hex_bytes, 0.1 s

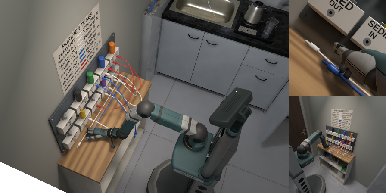R -247 1732 923, -53 85 6, -81 -53 25, 0, tips 64 95 80, 24 81 105, 5 84 111. Base. Camera 2517, 5 80 60, 100 -6 0

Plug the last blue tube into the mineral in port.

81377D7AE7FF8077F5FFF800800800800800800800800800800800800
